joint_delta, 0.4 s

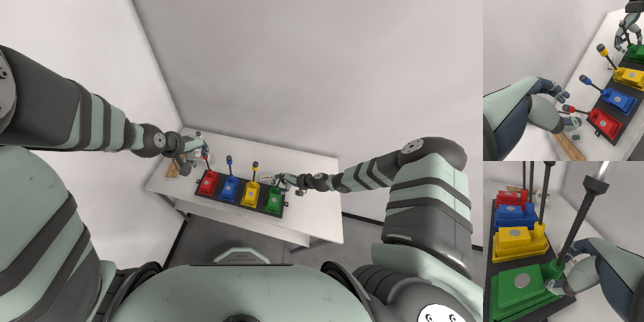R joints 101 37 11 103 -29 0 -51, 434 -167 873, -22 45 -87, 90 43 0, 43, tips 13 12 104, 21 67 105, 6 69 105, -9 34 55. L joints 164 -14 -12 136 -35 4 -25, 421 134 1128, 0 1 -100, -86 51 1, 38, tips 13 -14 105, 20 -64 105, 6 -64 106, -8 -34 56. Torso joints 835. Base. Head 0 56. Camera 125 -3 1556, 56 0 -83, 0 -100 0

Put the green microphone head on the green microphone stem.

R502481491451490403477499t500500500i499500500m500498500r500500500 L331642431430500544333501t500500500i500500500m500500500r500500499 B500500500
